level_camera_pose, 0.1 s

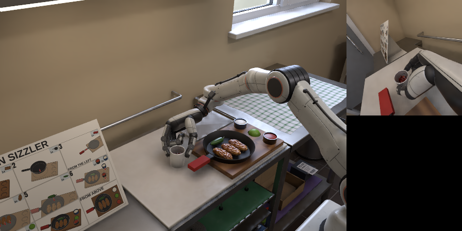R 20 732 988, -6 59 -80, -100 0 8, 29, tips 21 31 176, 22 103 178, 9 61 101, -14 57 90, -30 56 81. Base. Camera 798, 0 50 87, 100 0 0
R505683497494559420400500508029t500500500i500500500m500500500r500500500l500500500 B500500500

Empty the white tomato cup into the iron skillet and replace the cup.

R505682497494559420400500508014t503531492i503470492m500500497r500500496l501501496
